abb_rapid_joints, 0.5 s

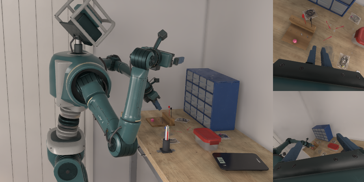R joints 24 56 52 117 -62 88 2, 319 -362 1401, 67 74 -7, 73 -67 -15, 110. L joints 84 47 -97 120 -135 82 91, 494 189 1021, 56 13 -82, 21 -98 -1, 16. Torso joints 486. Base. Camera -115 -1514 1576, 26 93 -25, 96 -26 3
T_ROB_R: MoveAbsJ [24.4,56.0,51.8,117.5,-62.4,88.4,2.0], vmax, fine, tool0;
T_ROB_R: g_MoveTo 110.0;
T_ROB_L: MoveAbsJ [84.2,46.7,-97.1,119.6,-134.6,81.9,90.9], vmax, fine, tool0;
T_ROB_L: g_MoveTo 16.2;
Set_torso [486.0];
Set_base [0.0,0.0,0.0];

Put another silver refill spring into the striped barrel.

T_ROB_R: MoveAbsJ [24.6,56.3,51.6,117.2,-62.3,88.3,2.0], vmax, fine, tool0;
T_ROB_L: MoveAbsJ [80.0,55.5,-99.1,109.4,-137.4,70.4,85.0], vmax, fine, tool0;
Set_torso [484.2];
Set_base [-0.1,0.2,0.0];
